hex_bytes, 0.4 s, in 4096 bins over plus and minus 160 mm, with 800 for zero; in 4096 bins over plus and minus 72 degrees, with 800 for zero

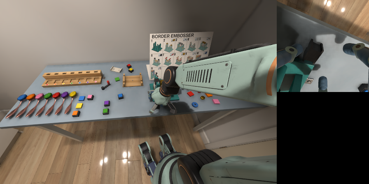R 95 474 266, -17 98 12, -99 -17 0, 78, tips 0 -47 147, 41 23 147, -41 23 147. Base. Camera 507, 0 80 60, 100 0 0

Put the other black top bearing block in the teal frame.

8147E08C78027ED7F972B800800800800800800800800800800800800
